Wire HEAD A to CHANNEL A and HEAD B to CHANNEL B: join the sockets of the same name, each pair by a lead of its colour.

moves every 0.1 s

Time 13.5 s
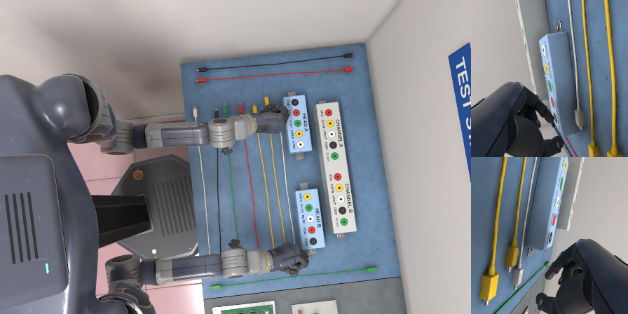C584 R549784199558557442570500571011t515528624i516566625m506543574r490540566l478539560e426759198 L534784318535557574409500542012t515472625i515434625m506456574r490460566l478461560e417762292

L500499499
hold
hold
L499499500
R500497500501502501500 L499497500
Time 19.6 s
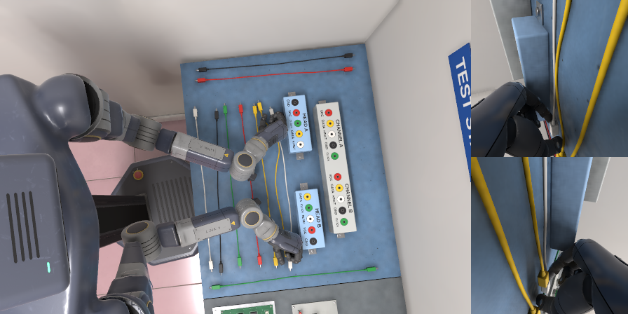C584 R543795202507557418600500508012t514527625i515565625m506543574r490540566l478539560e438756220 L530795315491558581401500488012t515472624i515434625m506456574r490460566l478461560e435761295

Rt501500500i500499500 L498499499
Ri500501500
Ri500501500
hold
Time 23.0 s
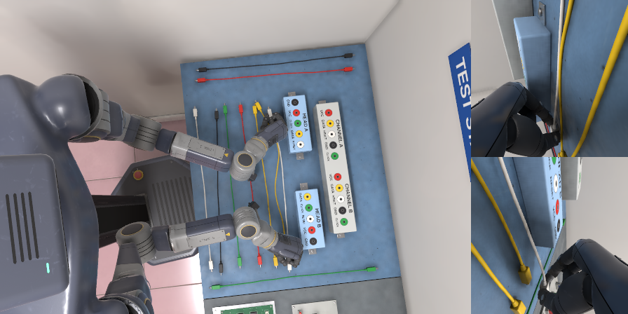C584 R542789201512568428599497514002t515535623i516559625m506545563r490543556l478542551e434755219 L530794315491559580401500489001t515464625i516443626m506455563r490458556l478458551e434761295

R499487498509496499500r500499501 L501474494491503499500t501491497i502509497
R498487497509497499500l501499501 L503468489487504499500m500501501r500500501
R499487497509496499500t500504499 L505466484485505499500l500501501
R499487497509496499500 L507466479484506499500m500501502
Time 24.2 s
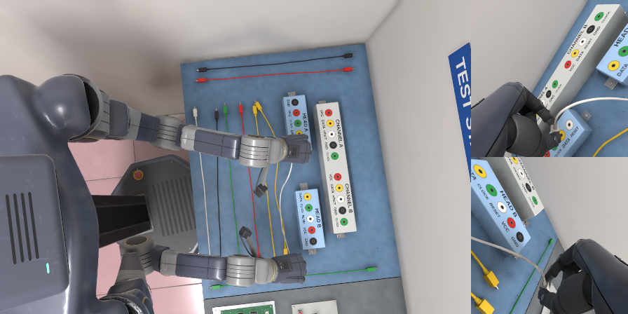C584 R543773199524591465595486530001t515535623i516559625m506545565r490542558l478541552e435759210 L543762281503597523401500513001t514465625i517443626m506456565r490458557l478459552e455755294

R499488496509495501500 L512489466483506503500
R499487496509495501500e512507466 L513491465483505502500t502490497
R499488495509495501500e512507445 L514494465483505502500
R498489494509495501500e512504436 L514497464484506503500
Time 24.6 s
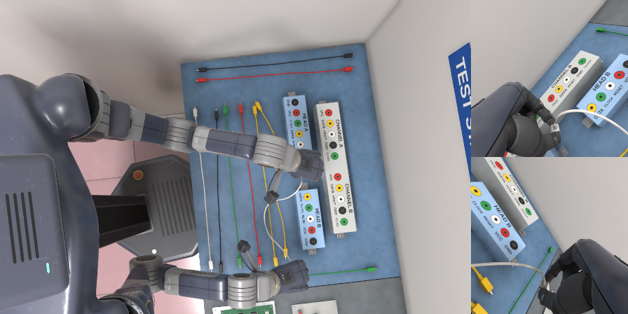C584 R543767198525595479592484535001t515535623i516559625m506545565r490542558l478541552e441762194 L549759264500600497402500521001t514465625i517443626m506456565r490458557l478459552e462751292

R498489494509495501500t501504499i500496499e511499445 L514500464484506504500t503489497i501510497
R499487496509495501500e511496459 L513505465483506504500t503488497i501511497m500500499
R499489495509495502500e509495468 L513509467483505504500t503486496i501513496m500499499r500500499
R499489495509495501500e508495472 L513515469484505504500t502485496i502515495m500499498r500499499l501499499
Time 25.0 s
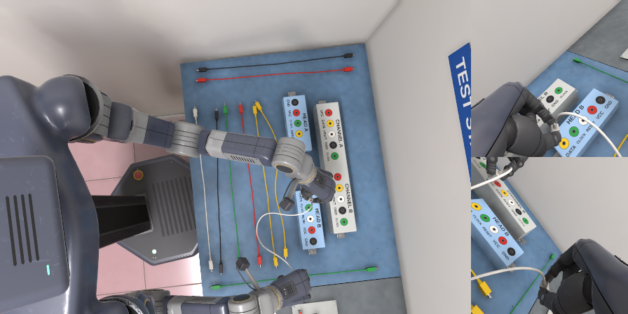C584 R543763196523597494590481540001t515535623i516559625m506545565r490542558l478541552e445761175 L555761247492596472405500530000t515464625i516443627m506456564r490458557l478459552e468747288

R499489493509495501500e507494475 L512522472484506504500t503484495i503516494
R499490492509494502500e507493478 L509528478485505505500t503482494i503518493
R500491492509494502500 L506529486486504505500r500500499
R500495492509495502500 L503528493489504504500
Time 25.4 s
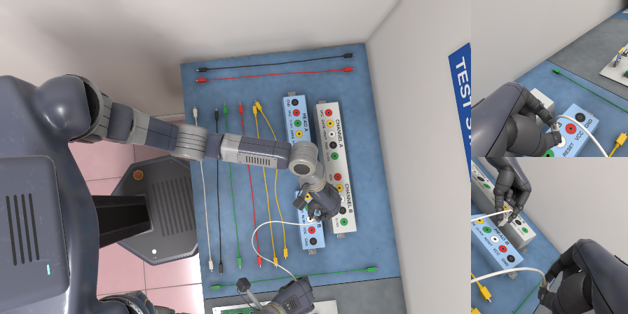C584 R543758193521597510587477544001t515535623i516559625m506545565r490542558l478541552e448758165 L559771236481586452407500538000t515464625i516443626m506455563r490457556l479458551e471744286

R499503493509494502500 L501522498493503502500i503517494
R499506496507495501500 L499514501496501500500
R499503499 Lt502485495i502515495
Lt502489497i502511497
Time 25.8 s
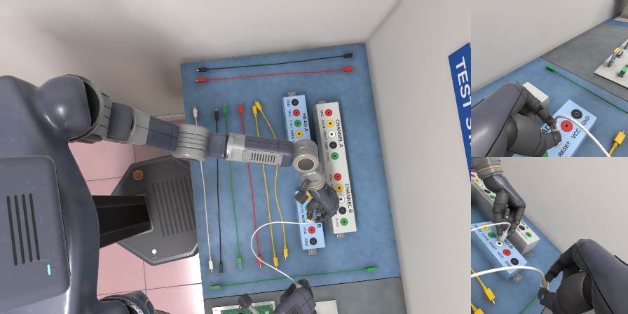C584 R543760191518596520584474548001t515535623i516559625m506545565r490542558l478541552e448757163 L560778235478582447408501540000t515464625i516443627m506455563r490457556l478458551e471744286

L499499501t502491497i502509497
Lm500500501r500500501l500501501
Lm500501502
hold
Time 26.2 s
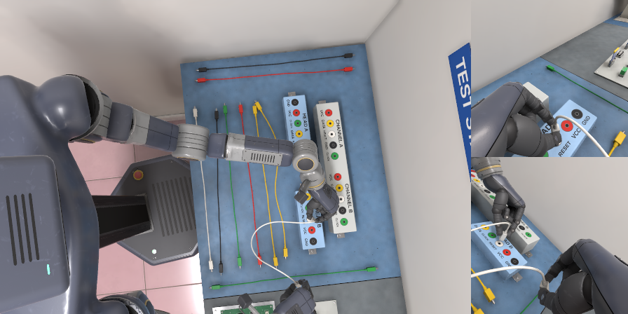C584 R543760191518596520584475547001t515535623i516559625m506545565r490542558l478541552e448757164 L560778235478582447408501540001t515465625i517443626m506455564r490457557l478459552e471744286

R498499501
R498499502 L498498501
hold
hold
hold
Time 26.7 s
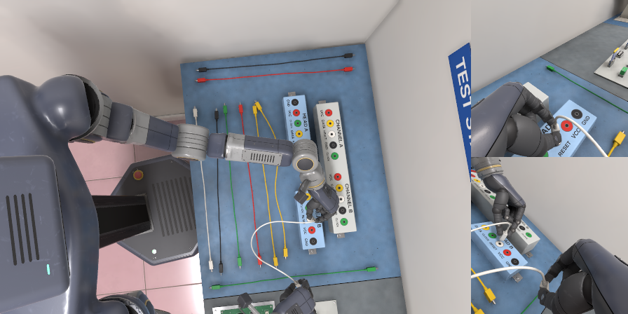C584 R543760191518596520584475547001t515535623i516559625m506545565r490542558l478541552e448758164 L560778235478582447408502540001t515465625i517443626m506456565r490457557l478459552e471744286

L499503501499500498500t502489497i501510497r500501501
L498506501498500496500
L498506500498500497500i501511497m500500499r499500500
L498505500i501511496r500499499
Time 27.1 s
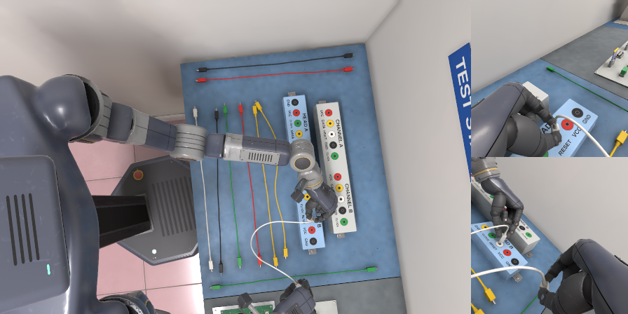C584 R543760191518596520584475547001t515535623i516559625m506545565r490542558l478541552e448758164 L560780235481582445409506540000t515465625i516442627m506456565r490458558l478459552e469746286

L498504501
L498505501
Lt501488496i502511496m500499499
Lt501486496i502513496l500499499
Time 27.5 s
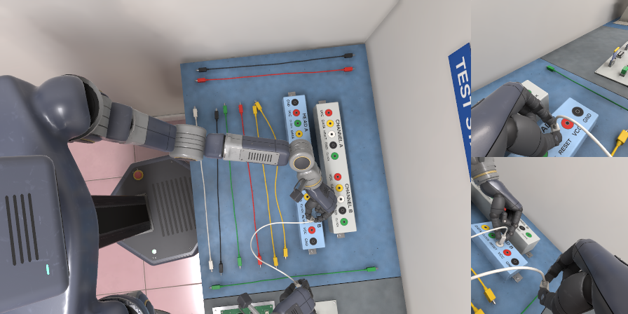C584 R543760191518596520584475547001t515535623i516559625m506545565r490542558l478541552e448758164 L560781235482581445408506540001t516465625i516443626m506456564r490457557l478459552e469746286

L498502501t501484495i503515495r500500499
Lt501483494i503517494
Lt501482494i503519493
Lt501480493i503520492
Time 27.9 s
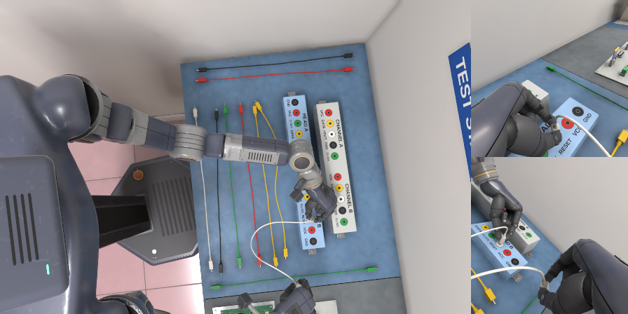C584 R543760191518596520584475547001t515535623i516559625m506545565r490542558l478541552e448758164 L560782235482581445408506540000t516464625i516443626m506455563r490457556l478458551e469746286

Lt502476491i504524490
L497505501t504465483i506534481
L497507500t505462480i504538477
L496511501
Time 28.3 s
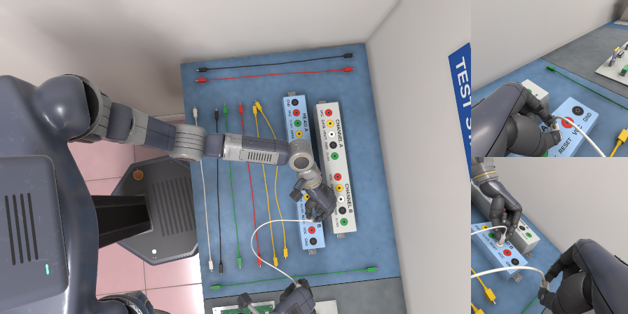C584 R543760191518596520584474547001t515535623i516559625m506545565r490542558l478541552e448758164 L559782235482581445408507540000t515463625i516443626m506455563r490457556l478458551e469746286

L496514501t506462480
L495513501
L494513501
hold
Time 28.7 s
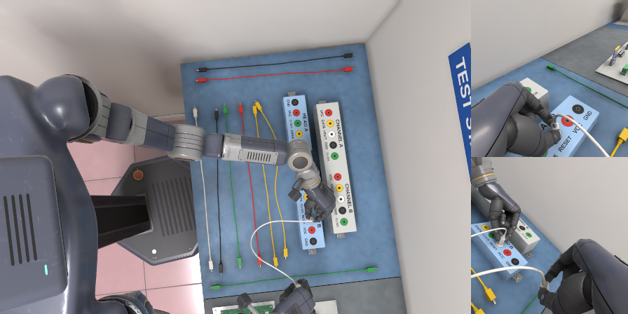C584 R543760191518596520584474547001t515535623i516559625m506545565r490542558l478541552e448757164 L559783235483581444408508539000t515462624i516443626m506455563r490457556l478458551e469746286

L495513501
hold
hold
R505494506502499504500 L496510501t501480492i503522491
R510488513505499507500 L496507502t499500500i500501500
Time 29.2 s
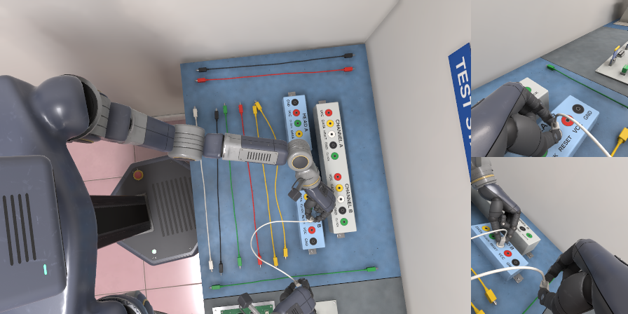C584 R544759192515596521585476548001t515535623i516559625m506545565r490542558l478541552e450756161 L559784235483581444408508539000t516462624i518442627m506455563r490457556l478458551e469746286

R516486521505499507500 L496504502501500501500t499502500i499499500
R520486528505499506500 L496498502500500500500t498503500i496498499
R524486535505499506500 L498488505499500498500t499504500i498498499
R527486542505500506500i501494498 L499479508498498496500t500508500i499495498m500500502r500501502l500501501
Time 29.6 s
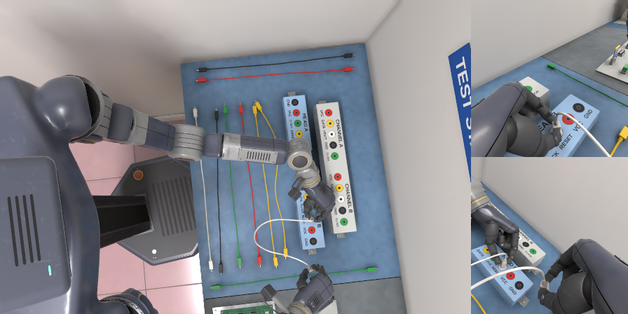C584 R551754202506596528586481547001t515535623i516559625m506545565r490542558l478541552e467749152 L559783236482581445408507539003t516464624i517438627m506455563r490457556l478458551e468747287

R529489545505500506500e548478499 L501470511496497495500i498494498m500501506r500502504l500500503
R530493544505500506500t501506499i501493498l500501500 L502465514494496493500i498496499m500501504r500501503l500501503
R530498543506500507500t501508498i501492498m500500499r500501499l500501499 L504463516493495491500t499502500i499499500m500501507r500501507l501502506
R531503544506500506500t501509497i501491497 L506463519492494490500r500501505
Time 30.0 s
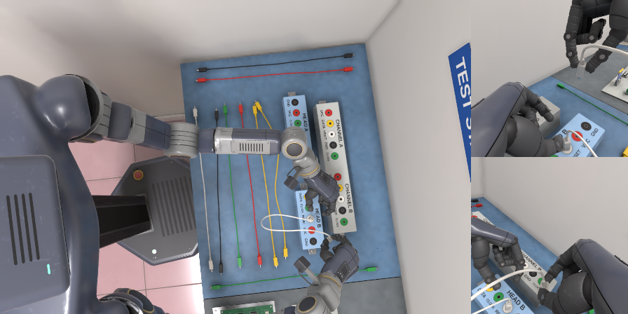C584 R566750224493593537588488547001t515535624i516558625m506545565r490542557l478541552e487740155 L561768242496578437408521532012t516472624i515433625m507456568r490459560l478460555e464750288

R530510543505500506500t501510497i501490497 L508464522492494490500m500500505l500500503
R528517540505501506500t501512496i502489496m500501499 L510466524493495489500i500501500r500500502l500500502
R524525533506501506500r500500499 L513471528493495489500m500500502r500500502
R518531525506501506500i502488495 L515476531493495489500l501501502
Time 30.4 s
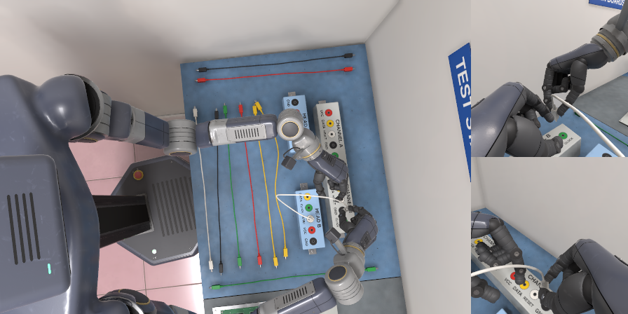C584 R578757242484588544588493546001t515536623i516558625m506545563r490543557l478542551e500735167 L567753252514570429410539521012t515472624i515434625m507456573r490460565l478461559e463750290

R512533516505501506500t502512496l500500499e508499518 L516487531494495489500
R506531508505501506500e504500513 L516496530495495489500
R502525502504501504500 L512506522495495489500
R500518500503501503500t501510497i501491497 L506512512496496490500
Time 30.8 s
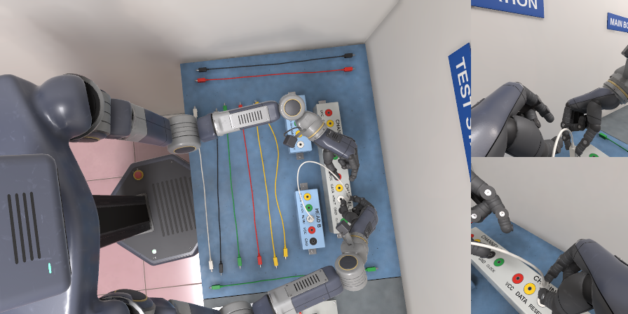C584 R582770247476583551589498545001t515536623i516557624m507545563r490543556l478542551e502735173 L575750265530560426417555510012t515472624i515434625m507456574r490460566l479461560e464750292

R499509499t501509498i501492498 L501510505
Rt501505499i501496499
Rm500499501r500500501l501500501
hold
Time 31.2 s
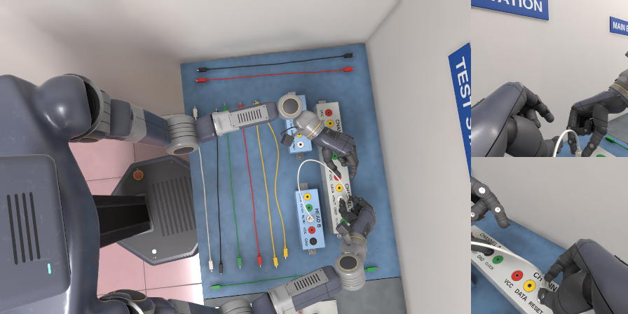C584 R582772247475582552590499544001t515535624i516558625m507545563r490543556l478542551e502735174 L575753266534557425419558508012t515472624i515434625m507456574r490460566l479461560e463750292

Rm500499502l501500502
hold
hold
R498503501501500500500i500494498
R497506501t501506498i500493498
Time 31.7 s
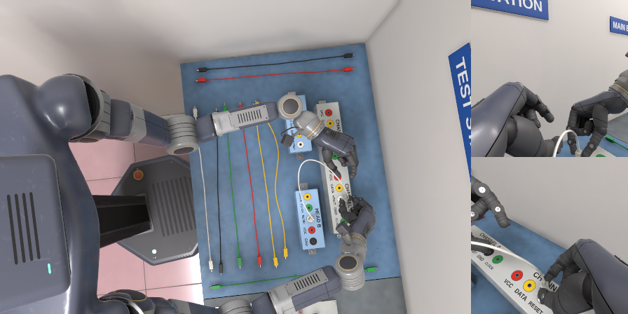C584 R582773247475582552590499544001t515535624i516558625m507544565r490543557l478542552e502736174 L575753266534557425419558508012t515472624i515434625m507456574r490460566l479461560e463750292

R497506501m500500499l500500499
R498505501i501493498
R498504500
R498504500
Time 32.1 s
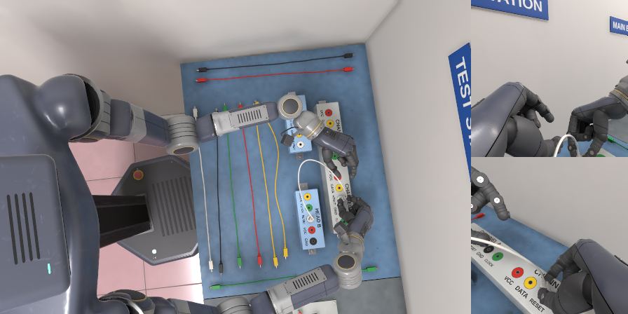C584 R582775248475581553590498544001t516535624i516558625m507544564r490543557l478542552e501737175 L575753266534557425419558508012t515472624i515434625m507456574r490460566l479461560e463750292

Rt500507498i501493498
R498503500t500509497i501491497m500501499r500500499
Rt501510497i502489497
Rt501512496i502488495r500501499
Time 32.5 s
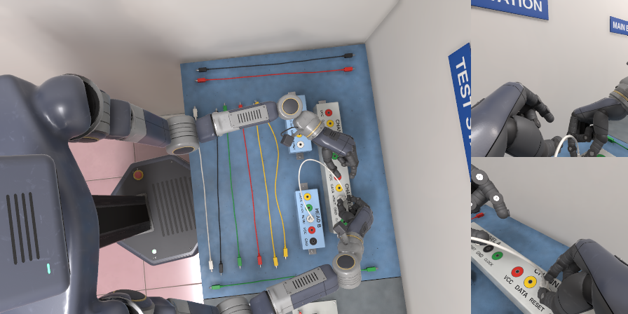C584 R582776248476581553590498544001t516536623i516558625m507545563r490542556l478542551e501737175 L575753266534557425419558508012t515472624i515434625m507456574r490460566l479461560e463750292

Rt501517494i503483493
R497504499t502528487i505472486m500500501
R497507499t504534483i507468482
R497510499i507467482m500499500
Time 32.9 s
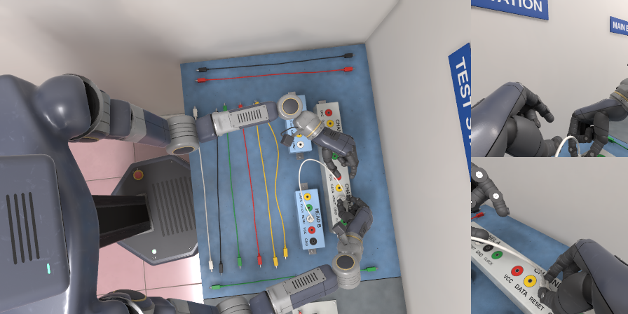C584 R582776247476581553590498544000t516537623i517557625m507545564r490543556l478542551e500737175 L575753266534557425419558508012t515472624i515434625m507456574r490460566l479461560e463750292

R496513499t503533483m500500499
R495513500i507467481
R494512500
R495512500
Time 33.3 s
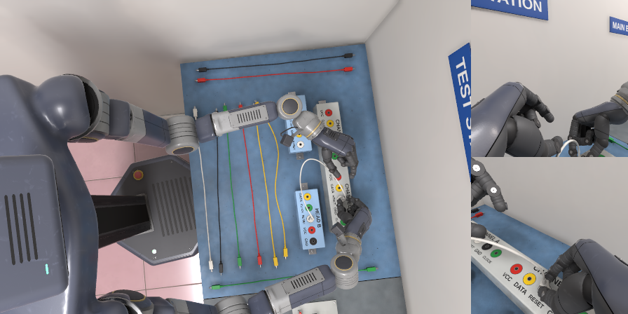C584 R581778247477581554590497544000t517538623i516558625m507545563r490543556l478542551e500738175 L575753266534557425419558508012t515472624i515434625m507456574r490460566l479461560e464750292

hold
hold
hold
hold
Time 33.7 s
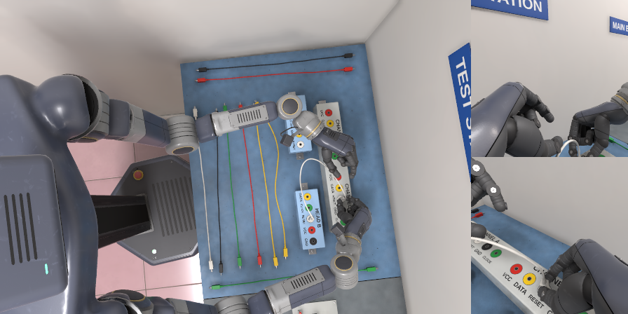C584 R581778247477581554590497544000t517538623i516558625m507545563r490543556l478542551e500738175 L575753266534557425419558508012t515472624i515434625m507456574r490460566l479461560e464750292

hold
hold
R496510500t502520492i504479491 L494497507503497501500
R496507499t500504499i500496499 L488496513507494502500
R496504498t500499500i500501500 L484498517511491503500
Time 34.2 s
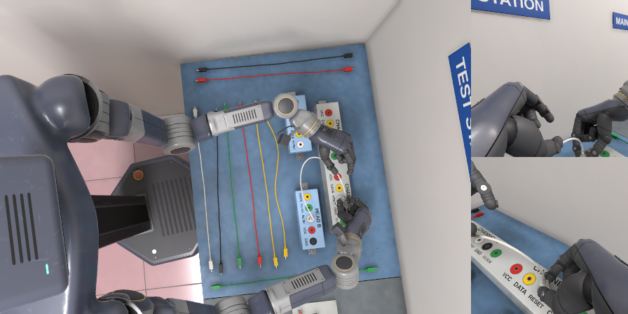C584 R581778247476581554590497544000t517537623i516559625m507545563r490543556l478542551e500738175 L573752269536562430418557508012t515472624i515434625m507456574r490460566l479461560e460752292

R496499497498500500500t500497500i500502500 L482500518513490504500
R497489496497500499500t499496500i500502499 L482501518514490505500
R497480493496501498500t499493500i500503499m500500502r500499501l500499501 L481501518514490505500
R496473491493502497500t499494501i500503500m500501504r500500503l500499504 L481502517514490504500
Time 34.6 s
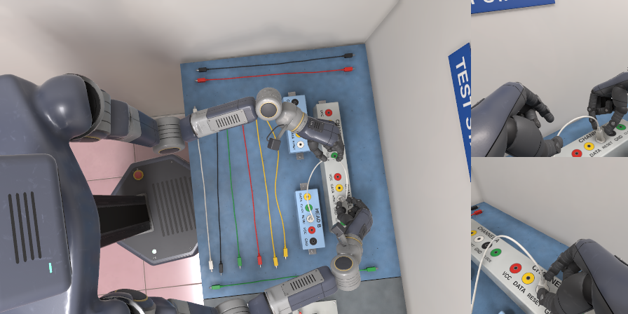C584 R581774245477584550590498544006t516534623i515564625m507545563r490543556l478541551e499738173 L566753278541577451413549505012t515472624i515434625m507456574r490460566l479461560e452756292

R494473491490502496500t499495501m500500505r500498506l500499503e504491485 L482503517514490505500
R493474490488503495500t499497501i500501500m500498508r500499503l501498504e504490484 L483504518515491505500
R491476488485504494500m500498506r500498506l501499504 L484505518515492505500
R487479487484504494500m499500503l501499504 L484506518515492506500
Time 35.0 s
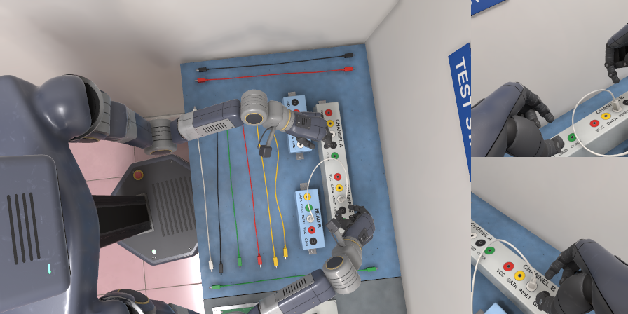C584 R578763240487593534592499539011t515528624i515566625m507543571r490541561l478539556e500734166 L558755287540588475409542503012t515472624i515434625m507456574r490460566l479461560e447759292

R483482486484504494500m499500502r500499504 L484506518515492506500
R480487485483504494500m500500502l500500502 L483507517515492505500
R479492485483504494500m500500502r500500501 L483507517515492505500
R477496485483504495500m500500502 L484507517515492506500
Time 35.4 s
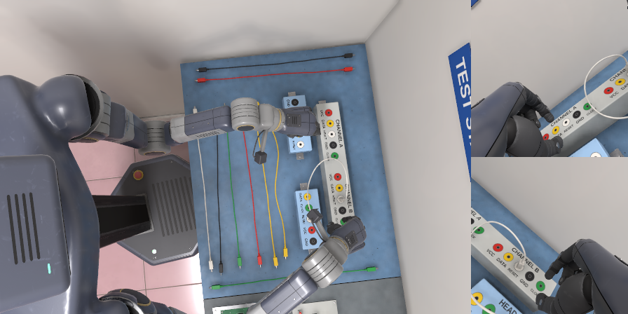C584 R571757232498599510594499533012t515528624i516566625m506543573r490540565l478539559e499733161 L551759295534594501406534500012t515472624i515434625m507456574r490460566l479461560e443760291

R477500486483503495500 L485508517515493506500
R477504487483503495500e499497495 L485508518515494506500
R477507487483504496500 L484509517515494506500
R477509487483504496500 L485510516515494506500
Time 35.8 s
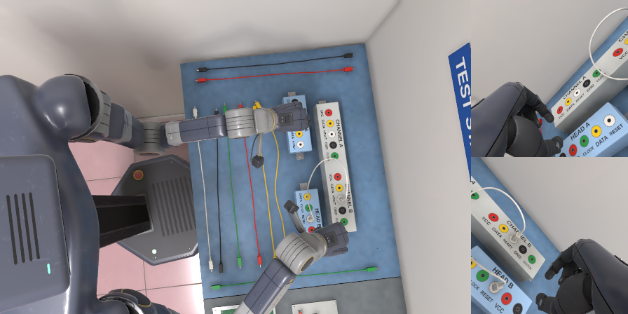C584 R562759224506599485596499528011t515528624i516566625m506543574r490540566l478539560e498732159 L544763304524594526403526497012t515472624i515434625m507456574r490460566l479461560e439760291

R477511488482504496500 L485511517515494507500
R478513489482504496500 L485512517515494507500
R479515490483504497500 L485512517515495507500
R480517490483504497500 L486513516515495507500
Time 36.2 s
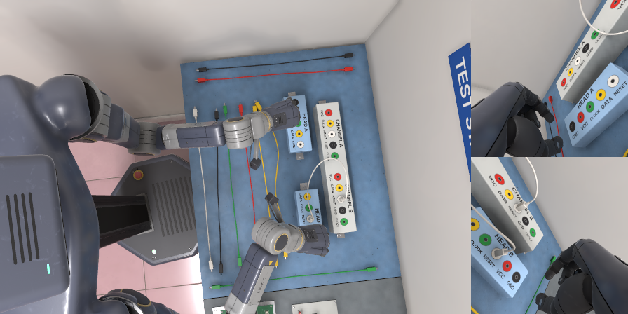C584 R552764218510591459598499522011t515528624i516566625m506543574r490540566l478539560e498734160 L537767313511587548402517493012t515472624i515434625m507456574r490460566l479461560e436761291

R481519491482504497500e505500510 L486515515515496507500
R482521492482504497500 L487515515515496507500
R484522493482504497500 L487517515516496507500
R486524494482504498500 L488519513515497507500
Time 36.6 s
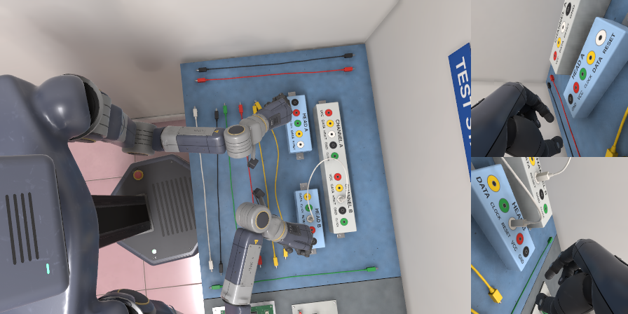C584 R545773213511575435599500516011t515528624i516566625m506543574r490540566l478539560e499735165 L531774320498573568401508489012t515472624i515434625m507456574r490460566l479461560e432762291

R488525495483504498500 L490521511514497507500
R491524497486503499500 L493521508513498506500
R494520499489503499500 L495519504510499505500
R497511500494501499500 L497511501505499503500
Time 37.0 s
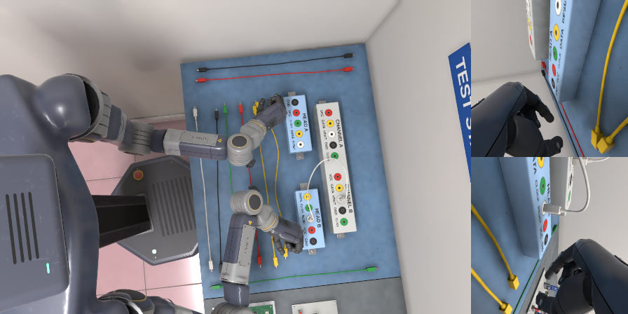C584 R541783211509559420599500511011t515528624i516566625m506543574r490540566l478539560e499738173 L528783324490559580401500487012t515472624i515434625m507456574r490460566l479461560e430762291

R499503500498500500500
hold
hold
hold
hold
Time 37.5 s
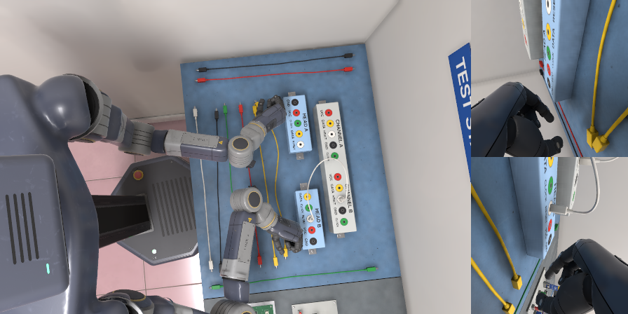C584 R541784211509557419599500511011t515528624i516566625m506543574r490540566l478539560e499738174 L527784324489558581401500486012t515472624i515434625m507456574r490460566l479461560e431762291

R499500500
R499500499
hold
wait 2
R499505501500501500500 L494503497500493500500
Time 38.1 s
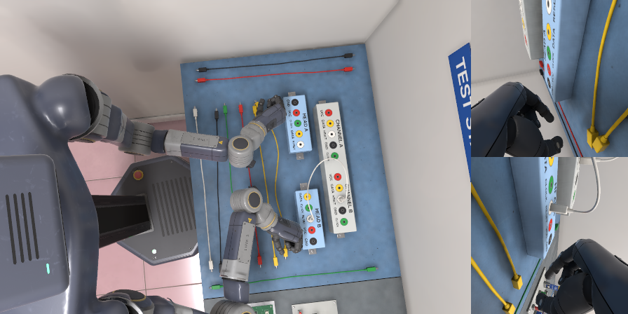C584 R541784211509558419599500511011t515528624i516566625m506543574r490540566l478539560e499738174 L527784324489558581401500486012t515472624i515434625m507456574r490460566l479461560e431762291

R499511501500502500500e500502506 L490507494501486500500
R499514500500502500500e500502506 L492511494501484500500
R499514500500502500500 L496515497500483500500
R499514500500502500500 L499517499500483500500
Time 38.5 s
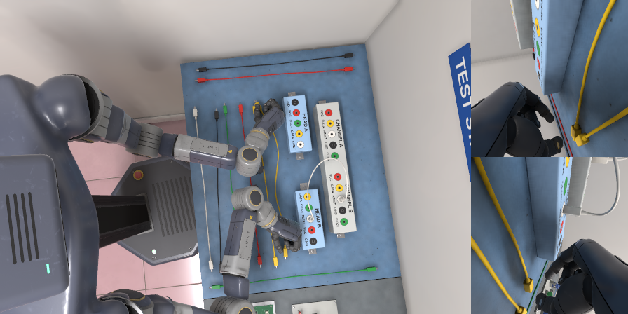C584 R541790211506557418600500508011t515528624i516566625m506543574r490540566l478539560e499740176 L524789322470557576407500464012t515472624i515434625m507456574r490460566l479461560e438761290

R499513500500502500500 L500517500500485499500
R499511501500502499500 L500513500500489499500
R499508501500502499500 L499509500500493500500
R499504500 L498507501t505501500
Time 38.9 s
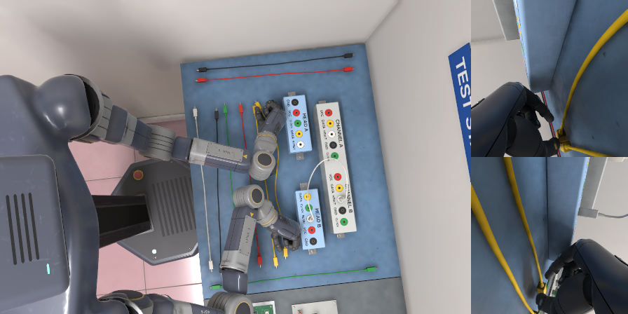C584 R541794211504557418600500505011t515528624i516566625m506543574r490540566l478539560e497741179 L524794322458557571414501449012t510471624i515434625m507456574r490460566l479461560e446758288

Lt508501501
Lt510502501
Lt511502501
Rt500504500i500498500 Lt509497501i500504500
Rt500505500i500497500 L497502501t507496501i500505500
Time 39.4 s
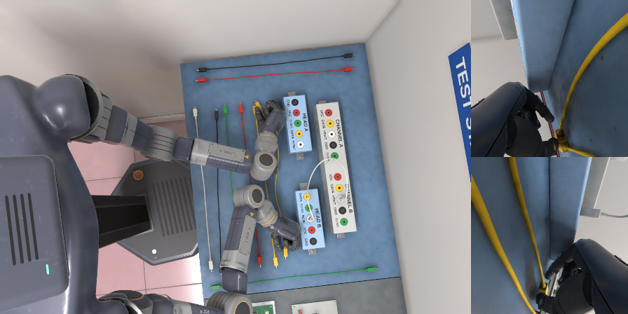C584 R541795211503557418600500504010t515530624i516565625m506543574r490540566l478539560e497742179 L524794321457557570415501447010t508471624i515435626m507456574r490460566l479461560e447758288

Li500505500
Rt500504500i500497500 L498501502t507495501i501506500
Rt500504500i500497500 Lt507495501i501505500
Rt500504500i500497500 Lt506495500i501506500
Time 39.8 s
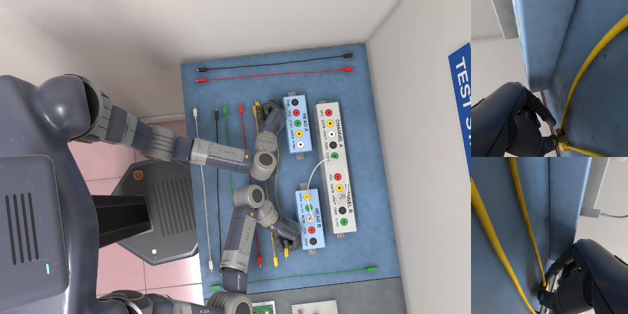C584 R541795211503557418600500504003t515535624i516562625m506543574r490540566l478539560e497742179 L524794322457557570415501447002t509466624i516442626m507456574r490460566l479461560e447758288

Rt500504500i500497500 Lt506494500i501506500
Rt500504500i500496500 L498501501t505493500i500505500
R499500501t500502499i500498499 Li500505499
Rt501506498i501495498m500500498r500500499l501500499 L499501501t505495500
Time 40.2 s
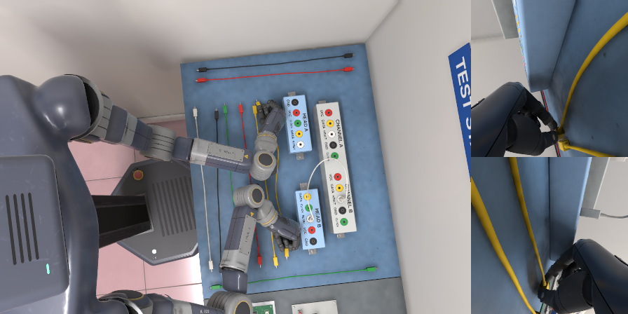C584 R541795211503557418600500504001t515536625i516560625m506543574r490540566l478539560e497742179 L524794322457557570415501447000t511462625i516447626m507456574r490460566l479461560e446758288

R499501500t501510496i502491497m500500497r500500497l501500497 L499500501t504497499i501504499
Rt501511496i501490497 Lt504492497i501508497m500500498r500500498l500500498
R499501500i501490497m500500497r500500497 Lt505489496i502512496m500500497r500500497
Rm500500497r500500497l501500497 Li502512495m500500497l501500497
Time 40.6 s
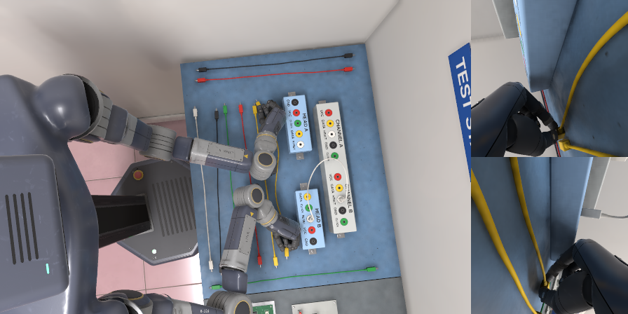C584 R541795211504557418600500504000t515537624i516560625m506544571r490540562l479539557e497742179 L523794322457557570415501447000t512461624i517448625m507456572r490460564l479461558e446758288

Rm500500497 Lt504488496i502511496m500500497r500500497l501499497
Rm500500497r500500497 Lm500500497r500500497
R499500500m500500497r500500497l500500498 Lm500500497l500500498
Lm500500497r500500497l500500498
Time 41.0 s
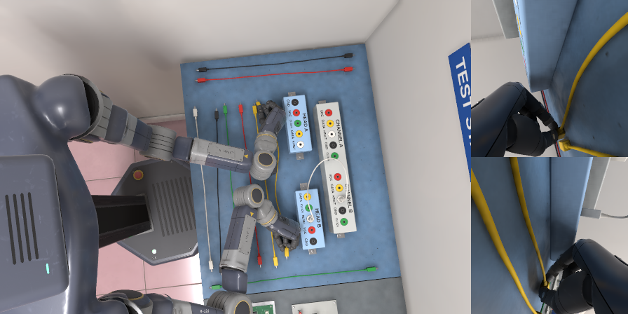C584 R541795211504557418600500504000t515538624i516560625m506544567r491540559l479539554e497742179 L524794322457557570415501447000t512461624i517449625m507456568r491460561l479460555e446758288

Rm500500497r500501497l500501498
Lm500500497r500500497l500499498
hold
Rm500501498r499501499l500501499 L499500500500500500500t503491497i501508497l500500499
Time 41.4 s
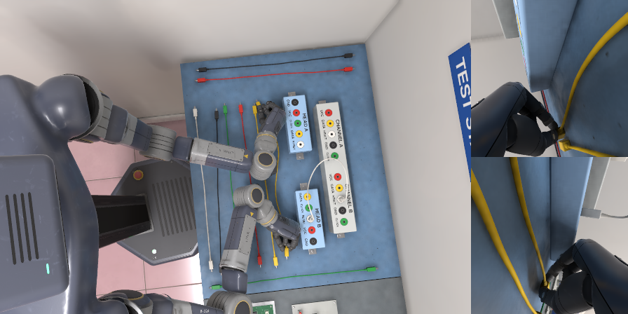C584 R541795211504557418600500504000t515538624i516560625m506544565r491541557l479540552e497742179 L524794322457557570415501447000t512461624i517449625m507456565r491460558l479460553e446758288

Lt501497499i500503499m500500501r500500501
Lt500501500i500499500m500500502l500501501
Rt502509497m500500499r500502499l500501499 L499499501t500502500i500498500
L499498501t501504500i500496500
